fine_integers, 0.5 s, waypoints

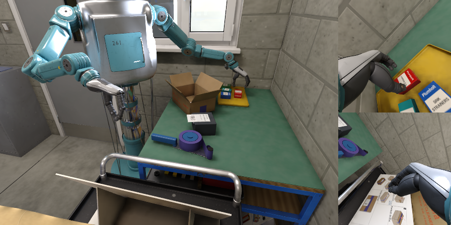R 584 -182 1092, 35 -3 -94, 66 71 22, 0, tips 15 41 124, 22 51 125, 5 50 125. L 269 747 908, 0 -1 -100, -72 -69 0, 58, tips 15 -10 125, 21 -83 126, 4 -84 125. Base. Camera 1150 -269 1409, -78 39 -49, 46 89 -3
58439,-18167,109189,10648,25903,1515,0,1475,4063,12444,2156,5058,12546,451,4971,12516,26898,74668,90840,28866,-12259,102,5843,1543,-1018,12469,2100,-8348,12566,443,-8373,12540,0,0,0

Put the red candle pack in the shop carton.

58420,-18184,109191,10648,25905,1521,78,1549,4339,12375,2118,4787,12450,461,4930,12464,26254,74939,85112,28910,-12272,78,5854,1539,-993,12469,2107,-8284,12569,440,-8397,12534,5,0,3
